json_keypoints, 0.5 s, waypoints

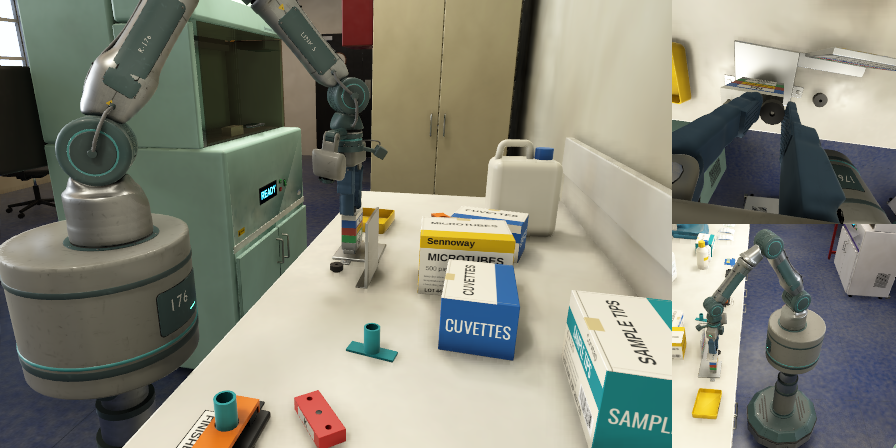R 471 223 119, 0 0 -100, -21 -98 0, 28. Camera 626 -776 399, -17 94 -30, 98 18 -1
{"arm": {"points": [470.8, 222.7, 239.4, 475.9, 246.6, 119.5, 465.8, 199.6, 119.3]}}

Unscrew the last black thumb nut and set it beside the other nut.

{"arm": {"points": [475.0, 222.6, 239.2, 470.2, 241.9, 119.2, 480.1, 204.1, 119.1]}}
